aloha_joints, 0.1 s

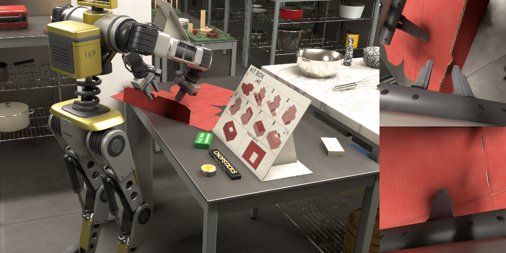R joints 68 6 -94 47 -71 74 -151, 461 13 817, -35 35 -87, -2 92 39, 0. L joints 77 19 -113 126 -146 91 28, 345 40 881, 53 1 -85, -85 -2 -53, 38. Torso joints 454. Base. Camera -1051 -1400 1583, 69 61 -39, 67 -74 2
[1.336, 0.330, -1.969, 2.199, -2.546, 1.583, 0.482, 0.35, 1.188, 0.104, -1.637, 0.815, -1.238, 1.296, -2.644, 0.00, 0.454, 0.000, 0.000, 0.000]

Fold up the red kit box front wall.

[1.339, 0.336, -1.969, 2.188, -2.546, 1.571, 0.472, 0.34, 1.170, 0.089, -1.647, 0.787, -1.245, 1.290, -2.654, 0.00, 0.453, 0.000, 0.000, 0.000]
